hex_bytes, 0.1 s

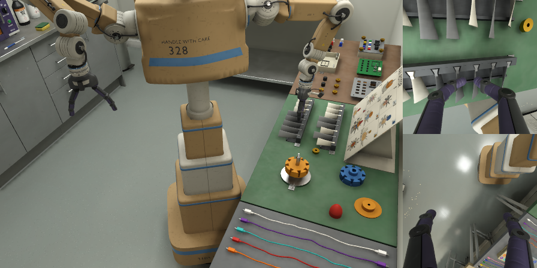R -429 642 952, 0 100 0, 99 0 11, 126, tips 0 -74 146, 0 74 147. L 392 968 1270, -9 97 -20, -41 -22 -89, 13, tips 0 16 146, 0 -14 147. Base. Camera 1809, -5 63 77, 100 8 0

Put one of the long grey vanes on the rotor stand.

8008008008008008000008008008008008008007F980B802800800800E41800800800800800800800800800
